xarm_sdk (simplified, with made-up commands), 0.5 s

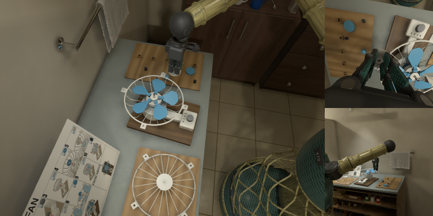R 737 -334 200, 1 0 -100, 18 98 0, 18. Base. Camera 721 311 939, 5 -50 -86, -99 -16 4
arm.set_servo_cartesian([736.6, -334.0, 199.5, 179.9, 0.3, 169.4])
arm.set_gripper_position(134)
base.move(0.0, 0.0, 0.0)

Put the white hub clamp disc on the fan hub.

arm.set_servo_cartesian([786.6, -233.1, 253.2, 180.1, 0.0, 164.2])
arm.set_gripper_position(1)
